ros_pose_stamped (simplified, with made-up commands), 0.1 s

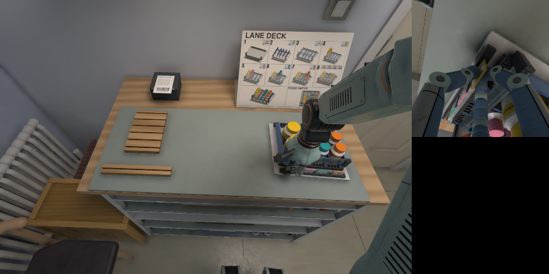R 372 -58 912, -2 -6 -100, 100 -5 -1, 0, tips 0 -10 147, 6 4 146, -5 4 146. Base. Head 3 54. Camera 45 214 1512, 59 3 -81, 5 -100 0
pose: {position: {x: 0.3725, y: -0.0578, z: 0.9119}, orientation: {x: 0.725, y: 0.688, z: -0.027, w: 0.018}}
gripper: {position: 0.0000}
thumb: {thumb_x: 0.0000, thumb_y: -0.0098, thumb_z: 0.1467}
index: {index_x: 0.0061, index_y: 0.0042, index_z: 0.1461}
middle: {middle_x: -0.0054, middle_y: 0.0042, middle_z: 0.1461}
base: {forward: 0.0000, left: 0.0000, turn_left: 0.000}
head: {pan: 0.051, tilt: 0.944}

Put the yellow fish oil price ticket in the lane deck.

pose: {position: {x: 0.3726, y: -0.0587, z: 0.9090}, orientation: {x: 0.725, y: 0.689, z: -0.010, w: 0.003}}
thumb: {thumb_x: 0.0000, thumb_y: 0.0014, thumb_z: 0.1411}
index: {index_x: -0.0069, index_y: -0.0036, index_z: 0.1380}
middle: {middle_x: 0.0075, middle_y: -0.0038, middle_z: 0.1372}
